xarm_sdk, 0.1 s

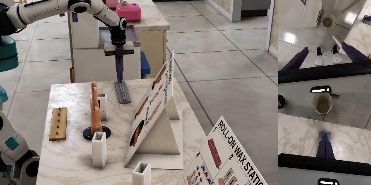R 519 -330 41, 1 0 -100, 89 -45 0, 0. L 441 -4 276, 0 0 -100, 0 -100 0, 128. Base. Camera -471 -1866 802, 53 74 -42, 81 -59 -1
right.set_servo_cartesian([518.7, -330.2, 41.4, 179.8, -0.2, 63.2])
right.set_gripper_position(3)
left.set_servo_cartesian([440.6, -4.2, 275.9, 180.0, 0.0, 0.1])
left.set_gripper_position(850)
base.move(0.0, 0.0, 0.0)

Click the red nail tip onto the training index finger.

right.set_servo_cartesian([518.7, -330.2, 47.4, 179.7, -0.2, 63.2])
